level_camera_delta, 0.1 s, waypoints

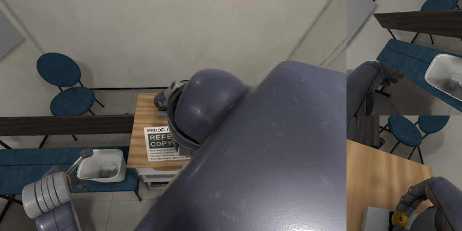R -81 731 596, 0 100 -1, -89 1 46, 21, tips 15 29 124, 24 65 125, 7 64 125, -10 40 59, -21 40 54. L -353 542 107, 0 100 0, 88 0 -47, 96, tips 15 12 123, 21 -106 124, 4 -106 125, -13 -107 122, -28 -104 102. Base. Head -62 54. Camera 772, 0 81 59, 100 0 0

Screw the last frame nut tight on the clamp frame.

R499500500500548499485t502509498i499495499m500495498r500501499l500501498 L499500500500500500500 B500500500 E501500
